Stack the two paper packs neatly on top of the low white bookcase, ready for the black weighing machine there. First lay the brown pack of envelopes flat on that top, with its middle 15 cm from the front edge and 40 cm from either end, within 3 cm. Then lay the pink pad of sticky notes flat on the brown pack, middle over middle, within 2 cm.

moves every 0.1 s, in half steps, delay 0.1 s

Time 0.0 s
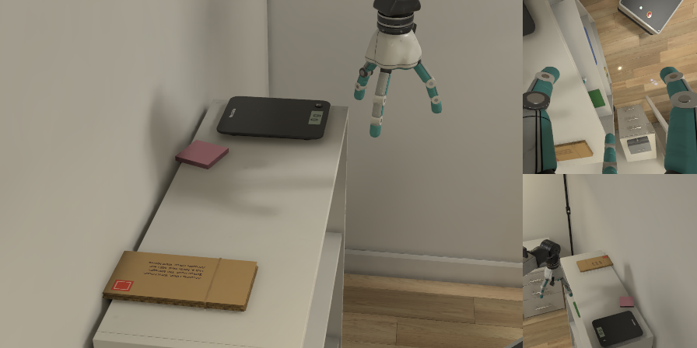C530 R547666590500600500557500418142t500418647i571541647m429541647e570605601

hold
Rt500498499i502501499m498501499
Rt500490495i509505495m491505495
Rt500481488i517510489m483510489
Rt500477483i521512484m479512484
Rt500482485i517510486m483510486
Rt500491491
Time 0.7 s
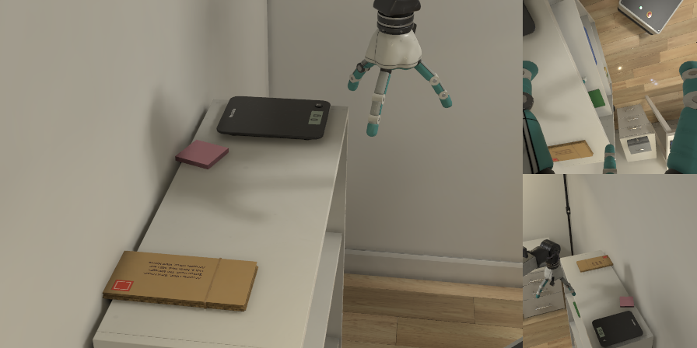C530 R547666590500600500557500418142t500396632i589551635m411551635e570605601

Rt500498497
hold
Rt500500501i499500500m501500500
R493500492500498500500t500504504i496498503m504498503
R481500480502494501500t500508506i493496505m507496505
R468500468505488503500t500510508i491495506m509495506
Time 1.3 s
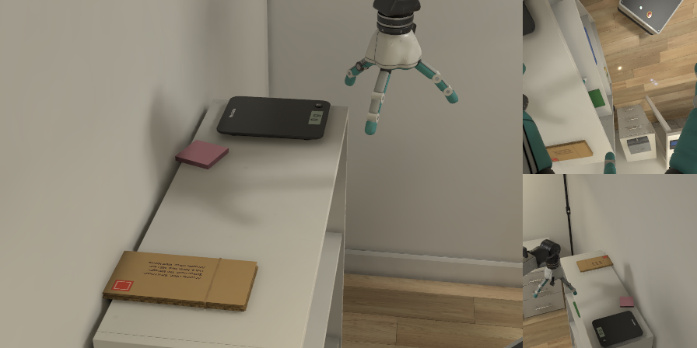C530 R547666589500600500558500418142t500393629i594555630m406555630e570605600

R456500461506484506500t500510508i490494507m510494507
R448500459508484507500t500511508i490494508m510494508
R445498459508484507500t500510507i491494508m509494508
R443498458508482509500t500502501i496497503m504497503
R440496459508482509500t500509504i486492507m514492507
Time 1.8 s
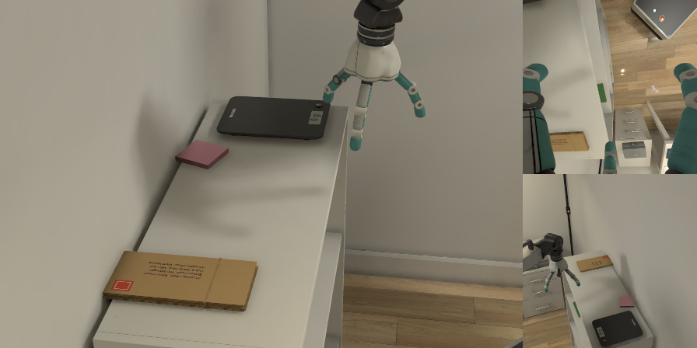C530 R535666579495600506568508427142t500409641i580546640m420546640e560605588

R436496459510484510500t500499500i498499502m502499502
R433496460509484512500i499500500m501500500
R434494458510484515500t500499500i503502499m497502499
R433492457510484515500i502501499m498501499
R429490455510482515500
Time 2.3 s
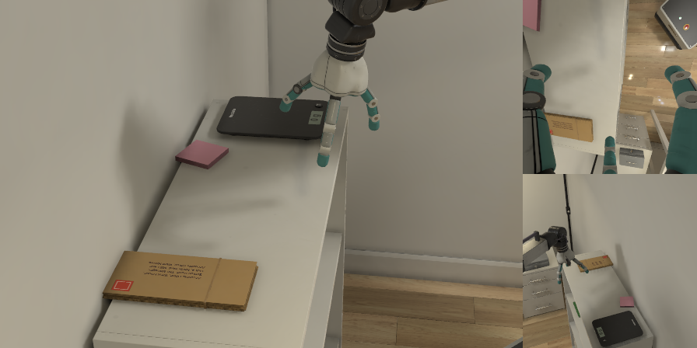C530 R517665569483598513577521440142t500411643i575543644m425543644e549605574

R425490455510482515500
R426488453509484517500
R425486450509484517500
R424484447508482518500
R422482446508482518500
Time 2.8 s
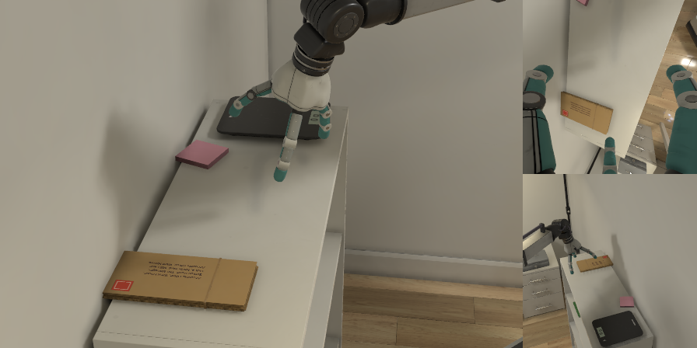C530 R494661554465592518582539457142t500412643i576544643m424544643e535605556

R422480446510484519500
R421478441509484521500
R420476438506482522500
R420474438506484522500
R421472436506484522500
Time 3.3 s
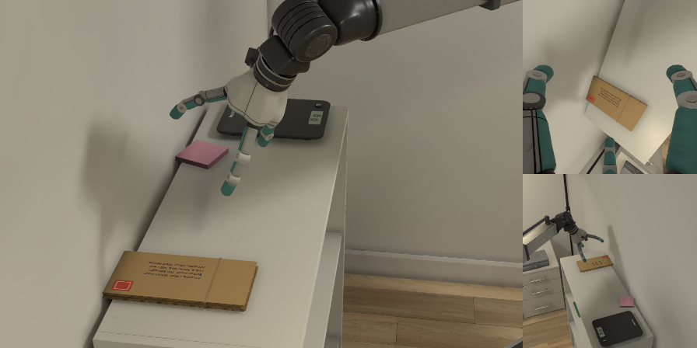C530 R474656540448584518579555472142t500412643i576544643m424544643e526605544

R422470430505482524500
R433470436504484521500
R445474448503488518500
R463482467502492513500
R485492487
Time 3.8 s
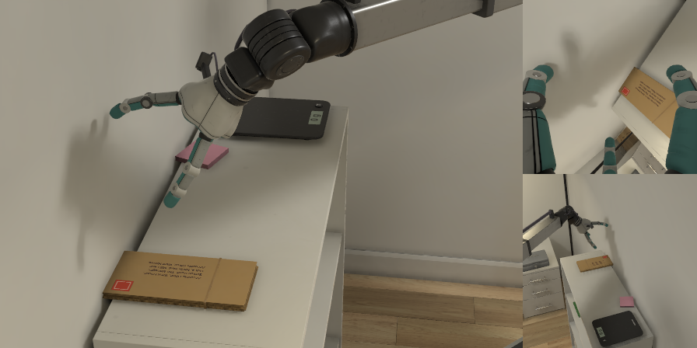C530 R455648524431571514570570486142t500412643i576544643m424544643e517605531

hold
R502498501
hold
R500504500
R500512500e500512500
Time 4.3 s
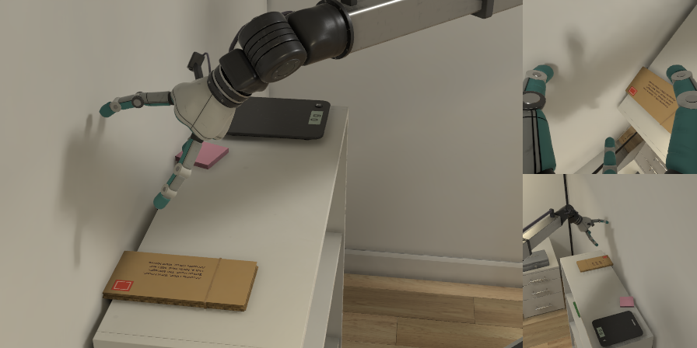C530 R453647522429569513568572487142t500412643i576544643m424544643e516605529

R499526502e500526500
R499540502e500538500
R500550500e497544501
R500558500e493546500
R500556500e495544501
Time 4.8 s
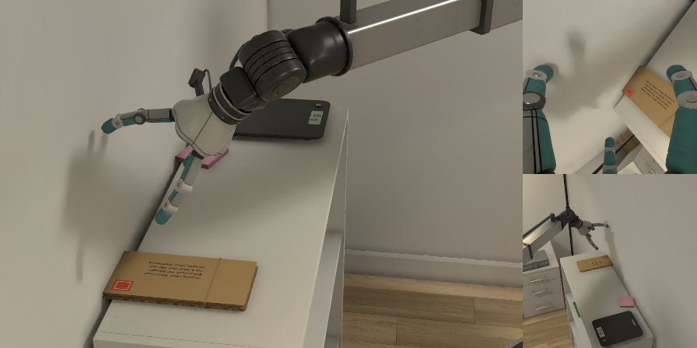C530 R453655522429570513569572487142t500412643i576544643m424544643e516612530

R500554500e497544501
R500550500e500544500
R500550500e500544500
R500552500e498544499
R502550501e500544500
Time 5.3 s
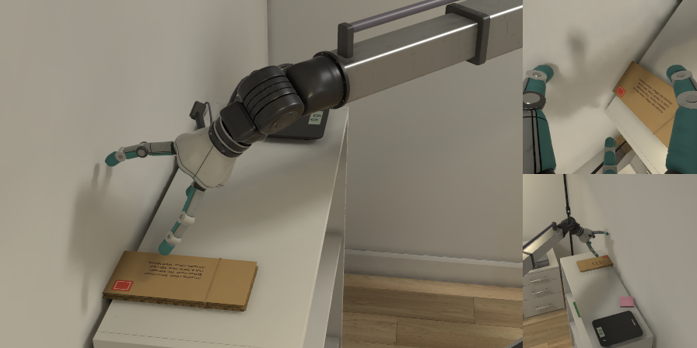C530 R453668522430571513570571487142t500412643i576544643m424544643e515625530

R502550501e500544500
R500550500e498544499
R498550499e498544499
R500546500e500544500
R500538500e505544499
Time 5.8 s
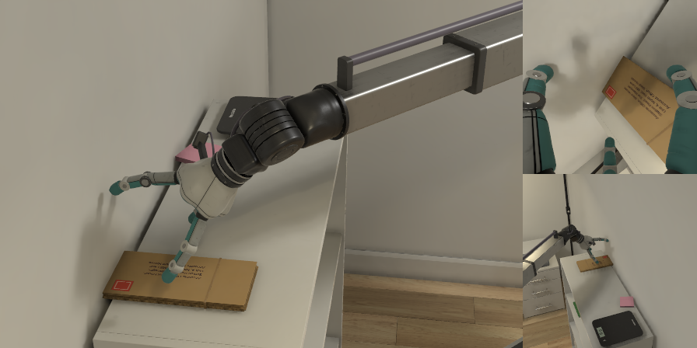C530 R453681522430571513569571487142t500412643i576544643m424544643e515637530

R500524500e503528499
hold
hold
hold
hold
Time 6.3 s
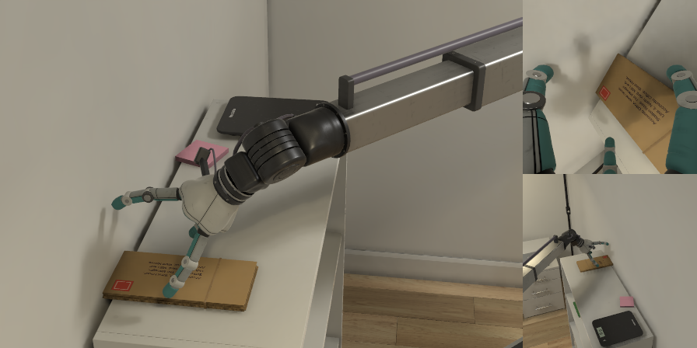C530 R453686522429569513568572487142t500412643i576544643m424544643e516643530

R502500501
R506500497
R512500495
R509500496
hold
hold
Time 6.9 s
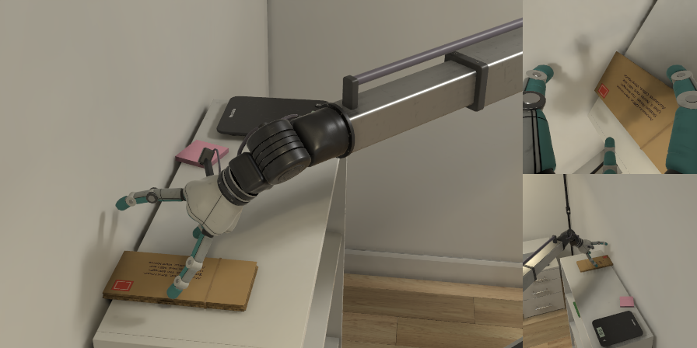C530 R454686521429569513568572487142t500412643i576544643m424544643e517643529

R500502500
R500510500e501512498
R500526500e501528498
R500540500e498538499
R500542500e500542500
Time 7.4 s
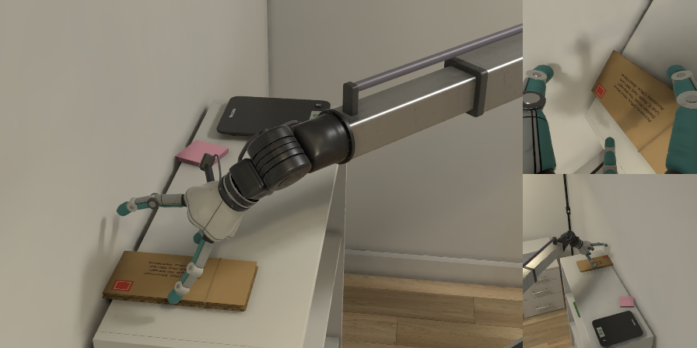C530 R454690521429569513568572487142t500412643i576544643m424544643e517646529

R500534500e500534500
R500516500
hold
hold
R497502501502500501500t500504503i496502502m504501502
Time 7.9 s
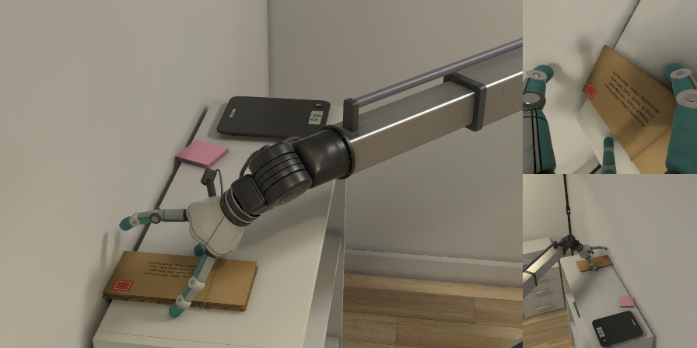C530 R455695521429570513569572487142t500412643i577541644m423542643e517653529

Rt500508503i493500503m507499503
Rt500510503i491498503m510498503
R496500500t500510501i488497502m513497503
Ri488498502m511498502
Ri490499501m509499502
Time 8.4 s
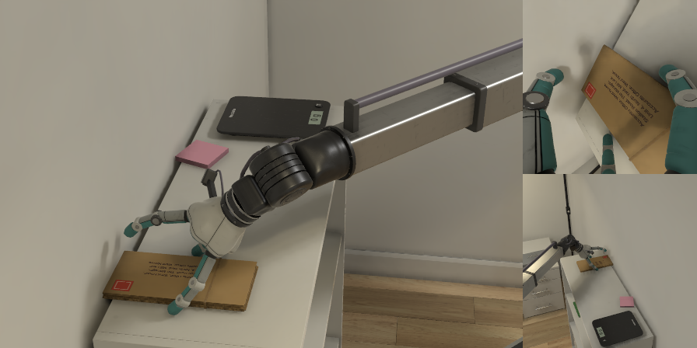C530 R455696521429570513569572488140t500425647i570536646m429536646e518653529

Rt500503500i491498501m509499501
Rt500506500i494499501m511497501
Rt500508500i498500500m506499500
Rt500500501i492496502m507498502
Rt500506503i480490503m518491504
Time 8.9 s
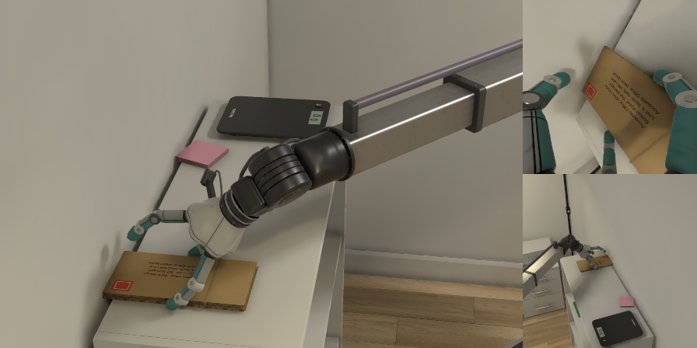C530 R454696521429569513568572488125t500433647i564536646m437535646e518653529

R500500500t500515503i468483502m530484503
Rt500519501i465482500m534482501
Rt500513500i465484500
hold
R493498500t500501500
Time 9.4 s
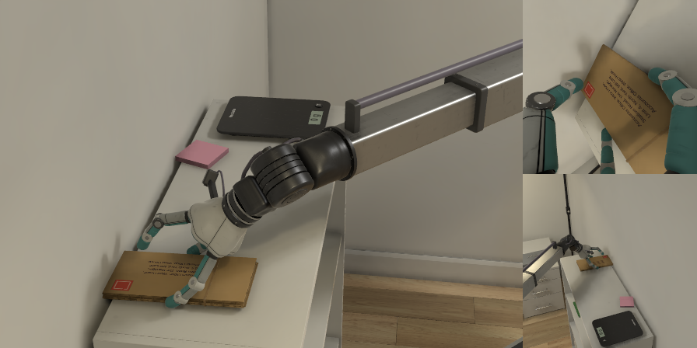C530 R455696521429570513569572488108t500451650i562528647m439528648e518653529

hold
R493490500t500499500i466488500m532489500e495490501
R492476502t500496500i470490501m528491501e495476501
R492460502t500493501i474493502m524494502e496464500
R492456502t500491500i477495502m520496502e495458501
R493464500t500493500i479496502m519496502e496466500
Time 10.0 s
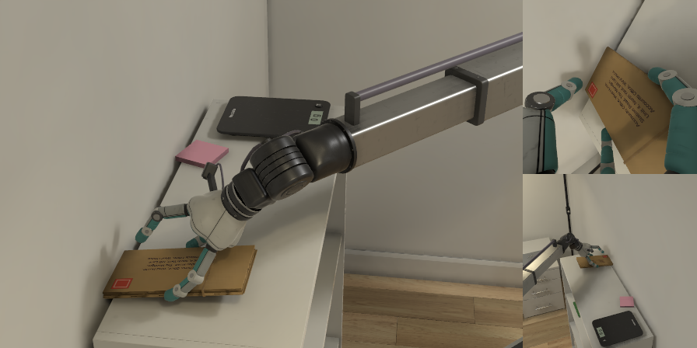C530 R455691521429570513569572488110t500447650i562528647m438528648e518649529

R497482501t500498500i476494502m522494502e497482501
Rt500504500i473492501m526492501
R500500500t500509500i467489501m531489501
Rt500509500i466488500m533489500
Rm533489500
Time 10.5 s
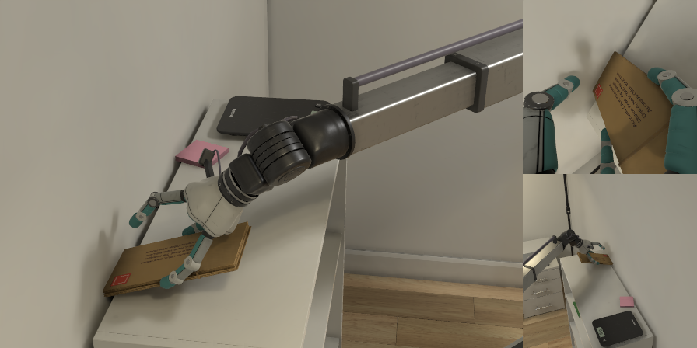C530 R454687521429569513568572488109t500448650i562527647m438527648e517644529

hold
R500498500t500500499
R511496504499500502500t500497500i469492500m530492501
R529492510500500504500t500494500i473494501m526495501
R543486529500500507500t500477497i496505499m505506499
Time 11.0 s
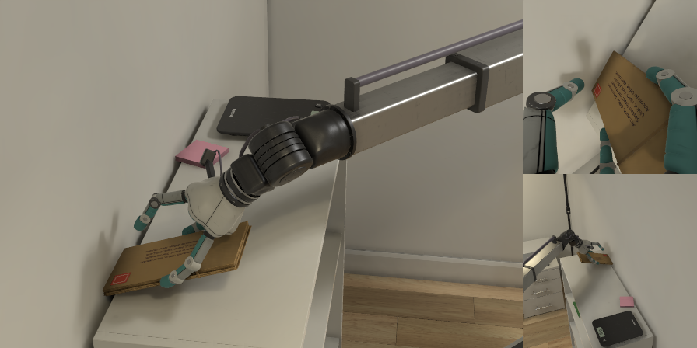C530 R455687521429569513568572488106t500451650i562525647m438525648e519644529

R549484551501500510500t500487497i495506499m506506499
R549482572501500510500i494506499m507506499
R549482583501500510500i492503500m509503500
R546480589503500511500i490503500m511502500
R542480588503500511500i488502501m512501501
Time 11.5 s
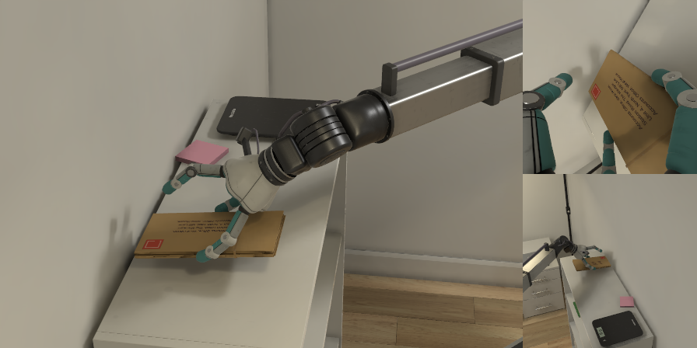C530 R469682538423562514561579489122t500436647i563534645m437535645e538644548

R535480587501500510500i486501501m513499501
R533482588501500510500i485498502m514497502
R529482590501500510500i484497502m516496502
R526486591501500510500i483496503m517496502
R524488587502500508500i482495503m518495503
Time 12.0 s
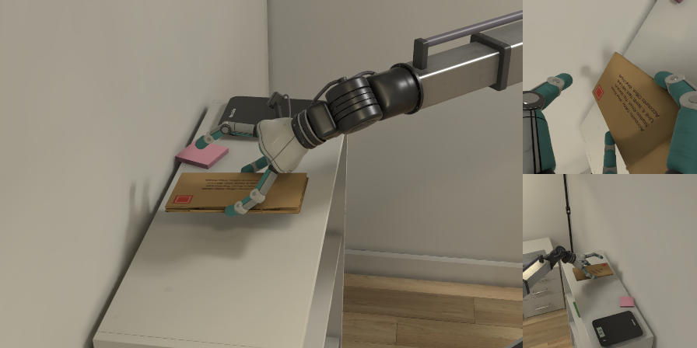C530 R477677560418555514554584490124t500435647i563537644m438536645e549644565

R521490581501500505500i480494503m519494503
R513492565i479493503m520494503
R510494547501500503500i478493502m522494502
R504498525i477493502m523494502
R502500508i476494502m524493502
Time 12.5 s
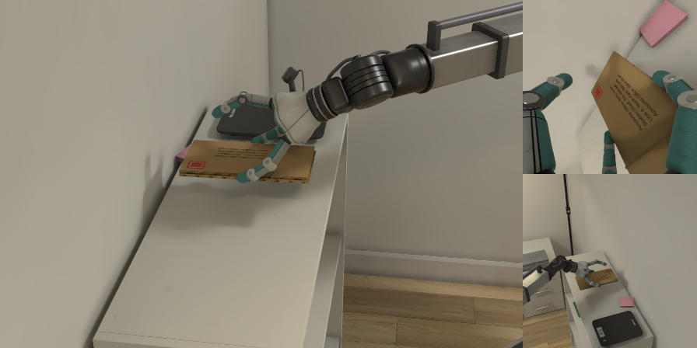C530 R482675580415550515550586491122t500435647i562535645m438535645e556644583

Ri475494502m525493502
Ri474494502m527493502
Ri473493502m528493502
Ri472493501m529493501
Ri471493501m530494501
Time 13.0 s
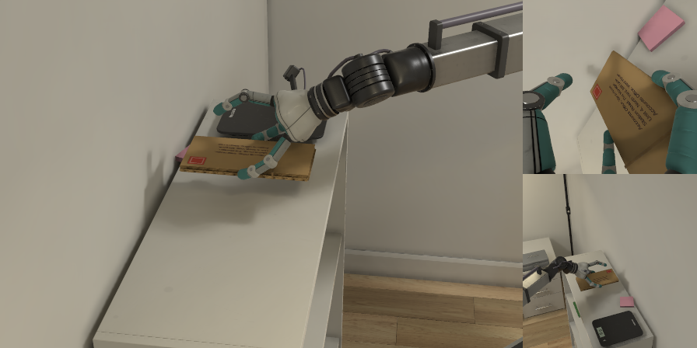C530 R482675581415550515549587491121t500435647i562533646m438533646e557644584

Ri469493501m531494501
R500506500i468493501m532494501e499506497
R500520500i467493501m533493501e499520497
R500536500i466493500m534493500e499534497
R500550500i465493500m535493500e497542498
R500558500i464493500m536493500e496544500
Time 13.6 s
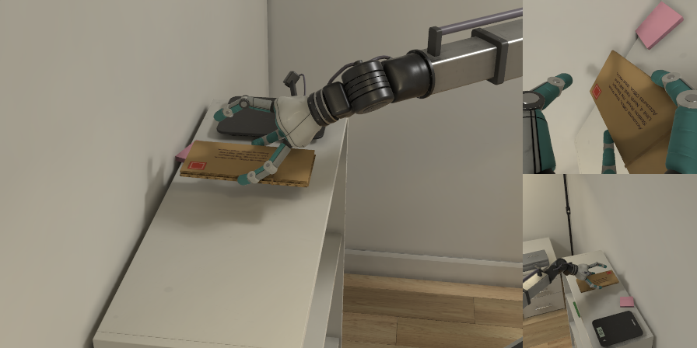C530 R482679581415550515549587491121t500435647i562533646m438533646e557648584

R500554500i463493500m537493500e497544498
R500550500i462492499m538493499e498544499
R500546500i461492499m539493499e501544498
R500536500i460492499m540493499e504542498
Ri459492499m541493499
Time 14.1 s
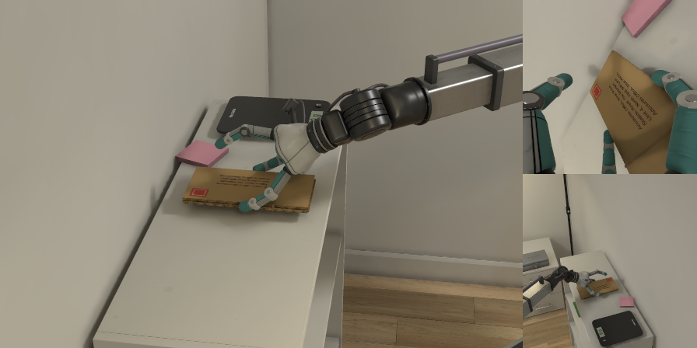C530 R482693581415551515550586491121t500435647i562533646m438533646e556663584

Ri458492498m542493498
Ri457492498m543493498
Ri456492498
Ri455491497m545492497
Rt500495500i457493499m543494499
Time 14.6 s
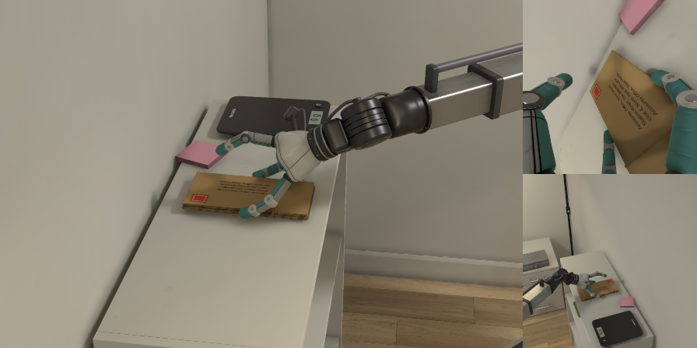C530 R482694581415550515549587491120t500435647i562533646m438533646e557663584

Rt500492500i460496501m540496501
Rt500490499i462498503m537499503
Rt500490499i466500505m534501505
Rt500491500i470502507m530502507
Rt500491498i476504505m524504505
Rt500488495i483507502m518507502
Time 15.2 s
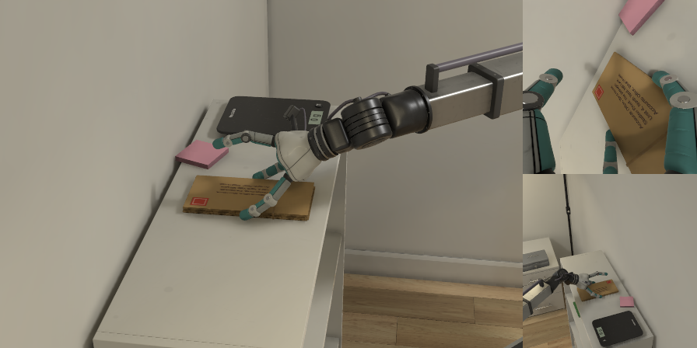C530 R483694580415550515549587491133t500421646i562537649m438538649e557663584

Rt500488494i489510499m511510499
Ri493512498m507512498
Rt500497498i497513497m504513497
Ri501514496m500514496
Ri504515494m497515494
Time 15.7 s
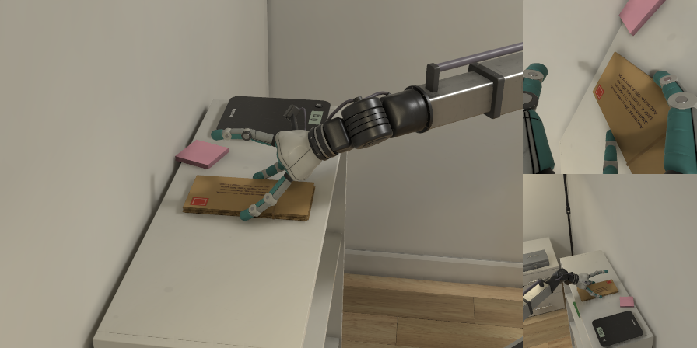C530 R482694581414550515549587492142t500407640i563538649m437539649e557663584

Ri508516493m494516493
Ri511517491m490517492
Ri514518490m487517491
Ri516518489m485518490
Ri517518488m483518488
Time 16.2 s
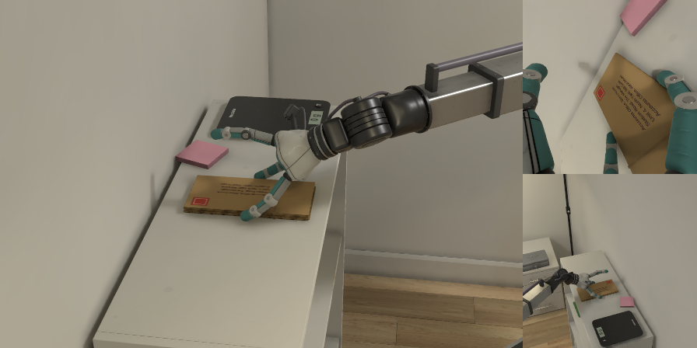C530 R482693581414549515549587492142t500407640i566541646m434541646e556663584

Ri518518487m482518487
Ri518518486m481518486
Ri517518485m482518485
Ri516518486m484518486
Ri514518486m486518486
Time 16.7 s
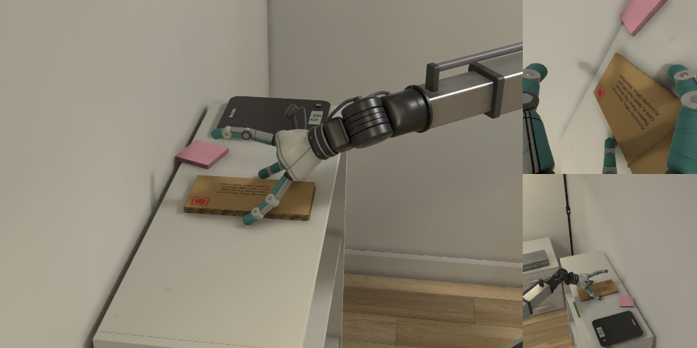C530 R482693581414549515549587492142t500407640i578544641m422544642e556663584

hold
Rm489518487
R500500500i510518488e503494499
R500486500e503482499
R500470500i508518488m491518487e503466499
R501452498i503512492m496512492e504458498
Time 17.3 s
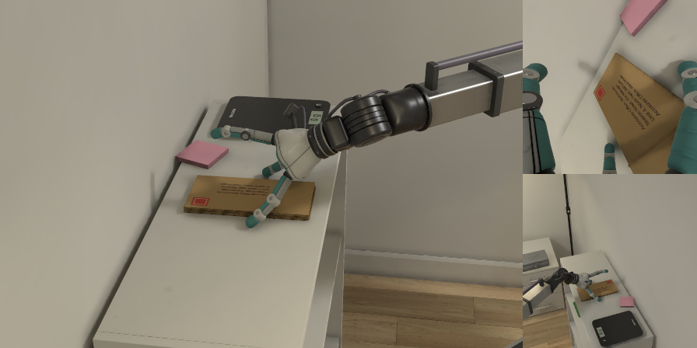C530 R482693581415550515549586492142t500407640i587552636m413552635e556662584

R500438500i495495505m504495505e505454499
R500442500i491488510m507489509e504454498
R500448500i492487509m508487509e501454498
R500448500i495490506m506490506e501456498
R500448500e501456498
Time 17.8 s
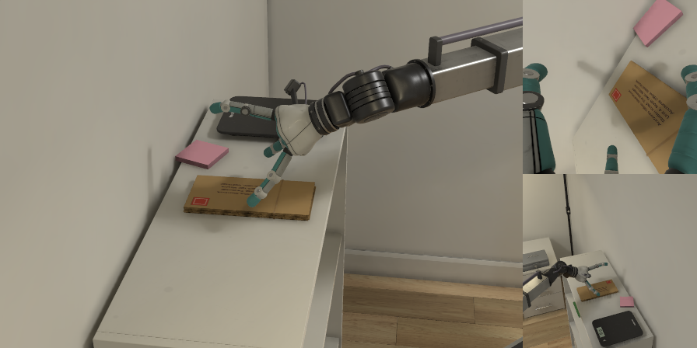C530 R482680580414549515548587491142t500407640i583552637m417552637e557650584

R500448500e501456498
R500450500e500456500
R500452500e500456500
R499456502e498456499
R499466502e496460500
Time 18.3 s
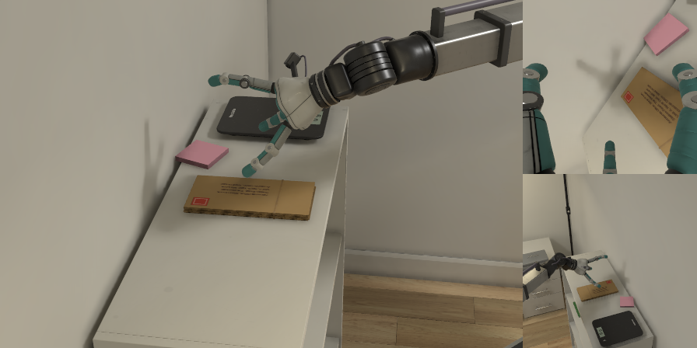C530 R482667580414549515548587491142t500407640i581546640m419547640e557637584

R500482500e498476499
hold
hold
R500500500
hold
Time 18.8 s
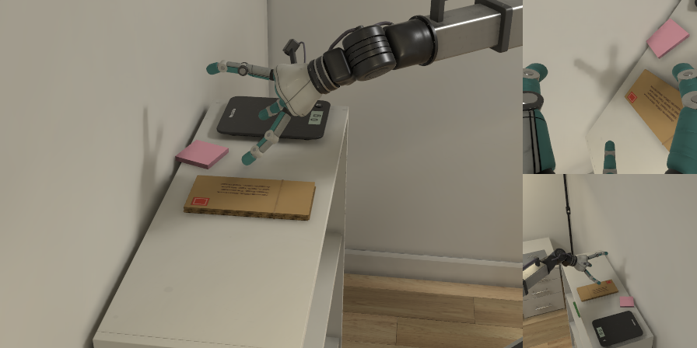C530 R482663581415550515549587491142t500407640i581546640m420546640e557632584

Rt500497498m501499501
Rt500506504i488493506m513492506
Rt500506503m513492506
Rt500515508i489494505m511494505
Rt500519508i493496502m508495502
Rt500520507i494497501m507497501
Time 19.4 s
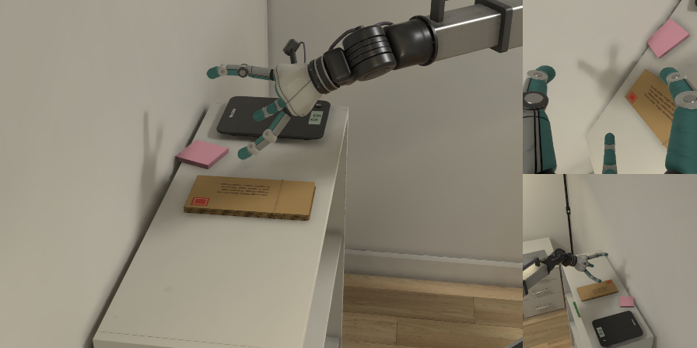C530 R482663581415550515549587491142t500418646i569540646m432539646e557632584

Rt500520506i495497501m505497501
Rt500524503i495497500m505497500
Rt500526500i495497500m505497500
Rt500527498i496497500m505497500
Rt500526495i496498500
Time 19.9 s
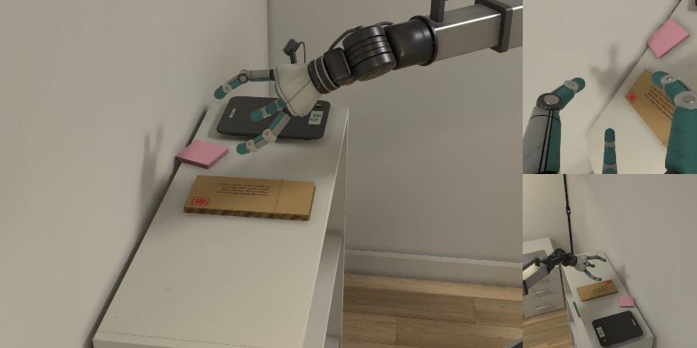C530 R482663581415550515549587491105t500456652i560535647m442534647e557632584

Rt500525493
Rt500524490i498499500
Rt500517492
R505512515500508493500t500514492
R514530536497520482500t500513491
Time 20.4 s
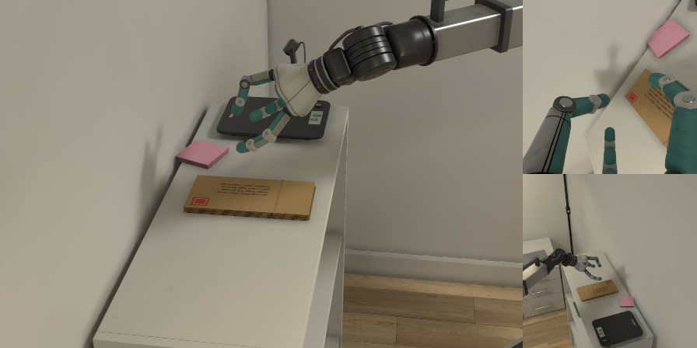C530 R482663581415550515549586491077t500493641i557533647m443533647e557632584

R527546554493532473500t500512491
R538556566488542465500t500512490
R546558565484548463500t500510491
R549554556482548467500t500509492
R550550542480548470500t500508493
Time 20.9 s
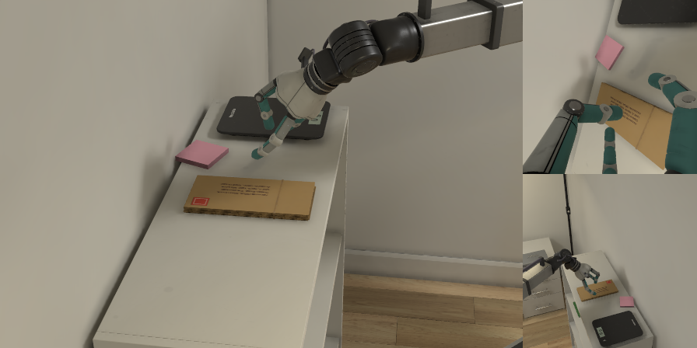C530 R493677597441573534563568462079t500511626i557533647m443532647e552631587

R548544532479548472500t500507494
R545538521478548474500t500508488
R541530512478548478500t500508491
R535526504478548483500t500507492
R529522498477548484500t500504494
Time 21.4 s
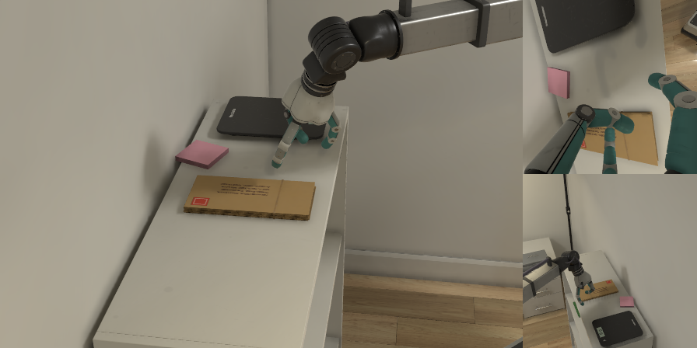C530 R506687603476590536550543425088t500524613i557533647m443532647e545632591

R520518493477548487500t500502496
R514514487477548492500t500501497
R506512485478548494500t500500498
R502510485480548495500t500499499
R493508484480548498500
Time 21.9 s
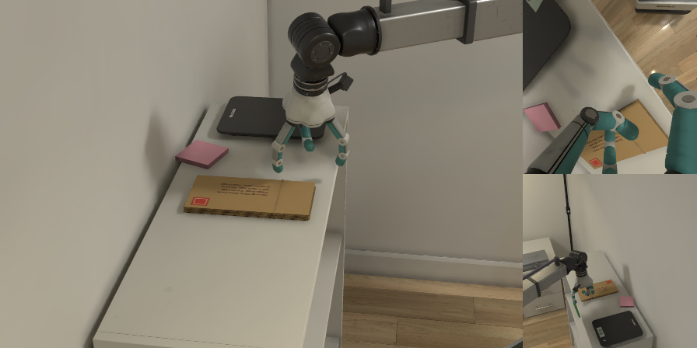C530 R511692600497598521513522403090t500527607i557533647m443532647e537632596

R486506485482548499500t500499499
R477504487483548502500
R475502488485548503500t500500498
R471502490486548504500t500500498
R466500495488548505500t500500498
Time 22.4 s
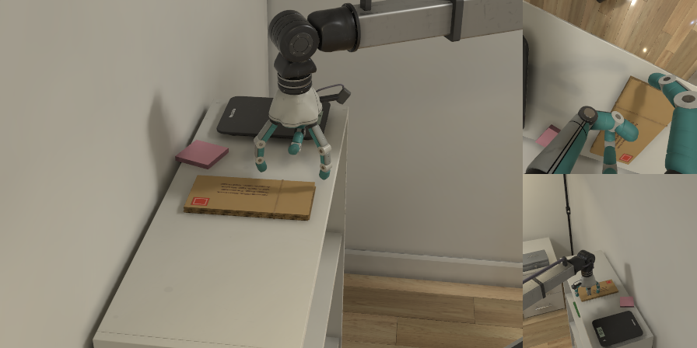C530 R506693596502600506468506405089t500526605i557533647m443532647e529632600

R461500500488548505500t500500497
R460500502490548506500t500501497
R458498506492548507500t500501497
R457498510494548506500t500501497
R457500515494548506500
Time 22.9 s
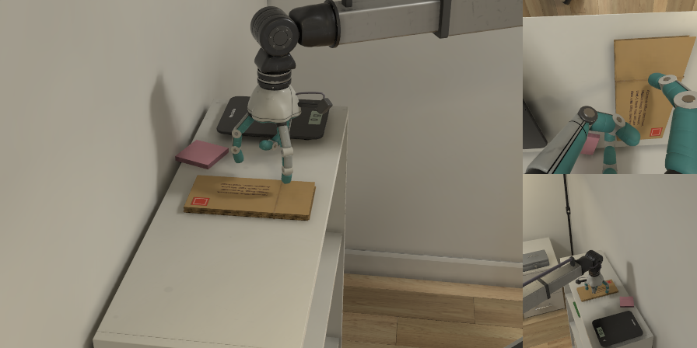C530 R495693596497600496430496429090t500527600i557533647m443532647e521632605

R456500516497548505500t500500498
R457498519497548505500t500499500
R459498523497548505500t500498500
R462500527498548503500
R462500527500548504500t500499499
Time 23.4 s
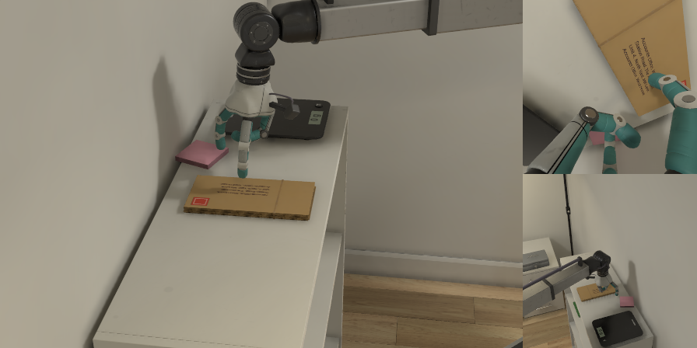C530 R483693601491600496406490467089t500526599i557533647m443532647e514632610

R463500529501548503500t500500498
R466498531501548503500t500500497
R468498532499548502500t500500498
R470500531499548502500
R470500531502548501500t500500501
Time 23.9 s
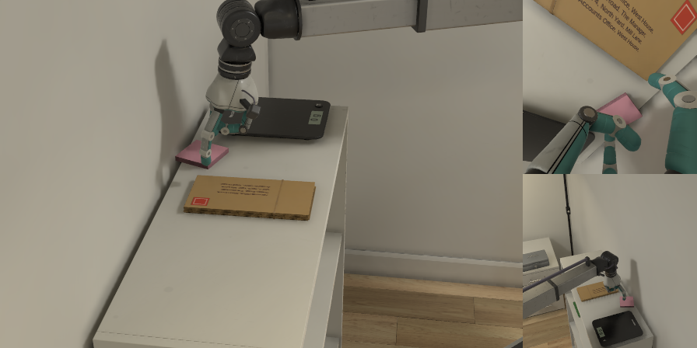C530 R474693610488599500401488512089t500526596i557533647m443532647e506632615

R471500530502548501500t500501501
R477500528500542500500t500501502
R483500522500534500500
R489500515500522500500t500501502
R497500505500510500500t500501500
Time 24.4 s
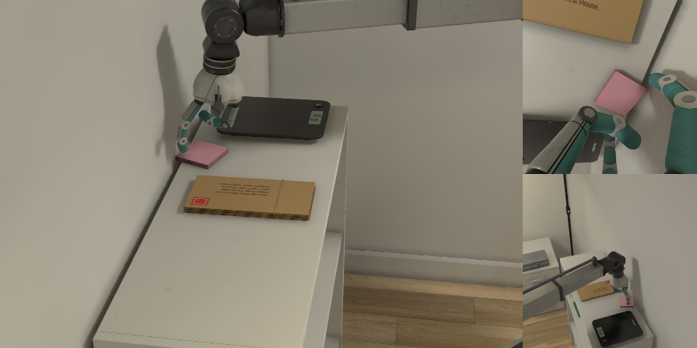C530 R467693617489599505414488549089t500527598i557533647m443532647e499632619

Rt500499499
Rt500499500
Rt500499500
Rt500499499
R500502500
R500512500t500500498e500512500
R500528500t500500499e500528500
